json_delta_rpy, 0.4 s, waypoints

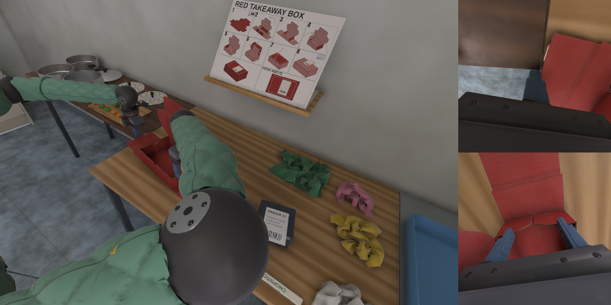R 743 -115 880, -1 0 -100, -100 1 1, 78. L 752 272 821, 0 1 -100, -1 -100 -1, 0. Base. Camera 394 -571 1475, 60 45 -66, 66 -75 8

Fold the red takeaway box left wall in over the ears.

{"right": {"position": {"x": -0.8, "y": 0.4, "z": -10.0}, "rotation": {"roll": 0.1, "pitch": -0.2, "yaw": -0.1}, "grip": 0.72}, "left": {"position": {"x": 0.4, "y": -8.8, "z": 24.9}, "rotation": {"roll": -4.8, "pitch": 0.0, "yaw": 0.0}}, "base": {"forward": 0.0, "left": 0.6, "turn_left": 0.0}}
